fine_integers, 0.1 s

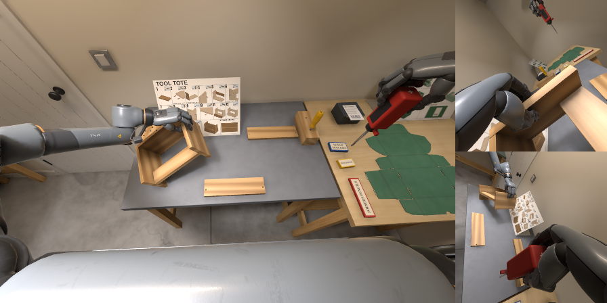R 420 -421 493, 2 -3 -100, 68 73 -1, 36, tips 10 20 123, 26 72 124, 6 73 124, -14 43 57. L 587 147 229, 14 -46 -88, -23 85 -48, 9, tips 17 -36 123, 25 -62 124, 6 -62 124, -14 -61 120. Base. Head -2 58. Camera 121 -4 782, 53 -2 -85, -4 -100 0
41978,-42057,49268,11364,28949,-377,3619,987,1984,12256,2581,7195,12439,560,7311,12426,-1355,4282,5675,58675,14680,22921,-3949,29416,-7538,932,1730,-3626,12259,2490,-6234,12443,560,-6181,12355,-1381,-6067,12030,0,0,0,-426,10077

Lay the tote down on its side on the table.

41877,-41974,49435,11360,28943,-372,2150,1960,6111,10741,2387,4854,11726,560,5078,11493,-1345,4277,5678,59221,12025,20518,-4027,30051,-5528,0,2341,-7504,9973,2269,-3990,11463,560,-5281,11945,-1303,-5617,11876,-5,0,2,-427,10073
